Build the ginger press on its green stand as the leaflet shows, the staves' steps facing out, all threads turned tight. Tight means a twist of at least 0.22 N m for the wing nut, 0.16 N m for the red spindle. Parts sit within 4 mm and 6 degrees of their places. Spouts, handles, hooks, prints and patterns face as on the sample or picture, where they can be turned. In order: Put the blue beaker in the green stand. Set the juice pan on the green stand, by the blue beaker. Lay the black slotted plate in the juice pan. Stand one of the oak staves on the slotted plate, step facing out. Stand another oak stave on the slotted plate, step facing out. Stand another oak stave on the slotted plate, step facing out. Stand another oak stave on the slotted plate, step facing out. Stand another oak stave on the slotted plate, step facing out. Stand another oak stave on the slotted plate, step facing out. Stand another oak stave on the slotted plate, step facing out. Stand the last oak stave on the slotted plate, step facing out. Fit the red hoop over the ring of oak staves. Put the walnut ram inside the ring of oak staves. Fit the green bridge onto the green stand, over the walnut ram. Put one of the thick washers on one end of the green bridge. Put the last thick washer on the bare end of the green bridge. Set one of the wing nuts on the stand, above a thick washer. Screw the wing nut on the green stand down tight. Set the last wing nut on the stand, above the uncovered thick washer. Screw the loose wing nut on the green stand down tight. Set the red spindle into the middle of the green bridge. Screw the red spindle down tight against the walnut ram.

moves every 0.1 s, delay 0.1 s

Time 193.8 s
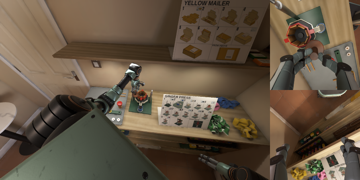C548 R614666254517597519425500566126t500425646i512574647m488574647e557630182 L505653386500600500449500414012t500515645i512486646m488486646e457613323 E541548

L536505520
L522509513501498500500
L510511506t500485494
L502507502t500488495i500511496m500509496
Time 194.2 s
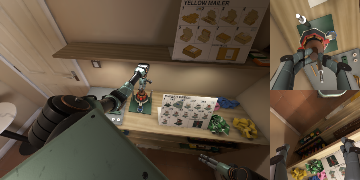C548 R614666254517597519425500566126t500425646i512574647m488574647e557630181 L518656394500600500451500413011t500515645i512486646m488486646e475608327 E541548

L500502499501500499500t500490496i500509497m500507497
L499499499
hold
hold
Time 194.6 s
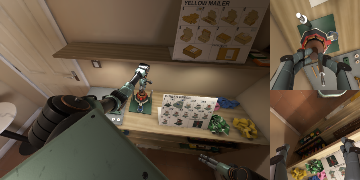C548 R614666254517597519425500566126t500425646i512574647m488574647e558630181 L519657394500600501451501413012t500515645i512486647m488486646e477608327 E541548

hold
L499500499500500499500
L499502499500500498500
L498504498500500498500
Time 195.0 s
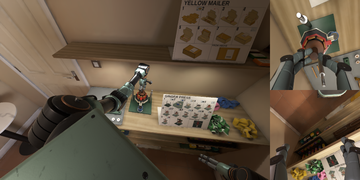C548 R614666254517597519425500566126t500425646i512574647m488574647e557630181 L519658394501600501451501413012t500515645i512486647m488486646e476608327 E541548

L499505498
L499505499501500499500
L500505499
L500505499
